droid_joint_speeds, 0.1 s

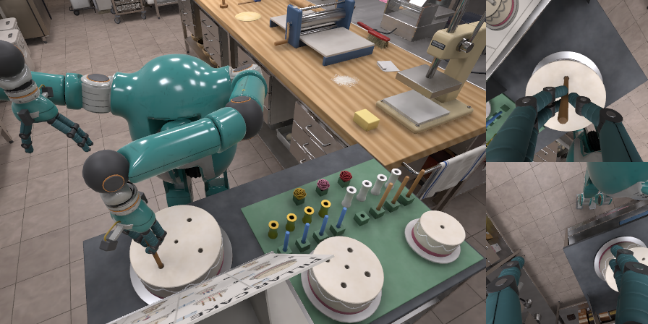R joints 108 96 -56 127 131 -107 -26, 261 -278 297, 0 0 -100, 0 100 0, 126, tips 0 -75 146, 12 74 147, -12 74 147. L joints 114 23 -77 57 -75 98 -57, 511 -31 208, 0 3 -100, -43 -90 -3, 0, tips 0 10 145, 12 -7 146, -12 -7 146. Torso joints 485. Base. Camera 854 168 786, -71 4 -71, 8 100 -2

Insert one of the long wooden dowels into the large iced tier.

[0.00, 0.00, 0.00, 0.00, 0.00, 0.00, 0.00, 0.00, 0.000, 0.000, 0.000, 0.000, 0.000, 0.000, 0.000, 0.000, 0.000, -0.04, 0.00, -0.01, 0.05, -0.02, -0.04, 0.03, 1.00, 0.000, 0.000, 0.000, 0.000, 0.000, 0.000, 0.000, 0.000, 0.000, 0.000, 0.000, 0.000, 0.00]
